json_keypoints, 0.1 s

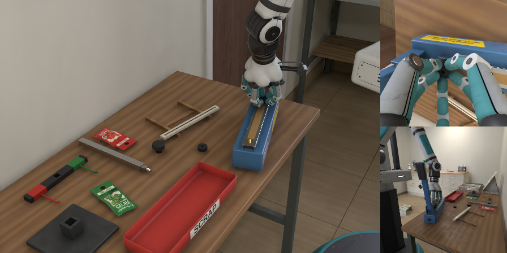R 412 223 92, 17 -26 -95, 33 93 -19, 19, tips 0 -18 146, 17 -7 145, 10 14 144, -12 14 144, -14 -5 144. Base. Camera -346 1079 731, 66 -52 -54, -63 -78 -3
{"arm": {"points": [391.3, 253.7, 205.7, 405.7, 204.8, 95.3, 418.7, 241.2, 87.9], "thumb": [0.0, -17.9, 145.6], "index": [16.9, -6.7, 144.7], "middle": [9.7, 13.8, 144.0], "ring": [-12.3, 13.6, 144.4], "little": [-14.4, -4.8, 143.8]}, "base": [0.0, 0.0, 0.000]}

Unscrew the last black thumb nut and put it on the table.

{"arm": {"points": [391.2, 253.8, 202.8, 413.1, 212.2, 91.9, 410.8, 232.6, 85.8], "thumb": [0.0, -10.2, 141.1], "index": [9.9, -4.7, 140.7], "middle": [9.6, 10.1, 143.2], "ring": [-5.3, 11.6, 142.5], "little": [-11.6, -3.7, 142.4]}}
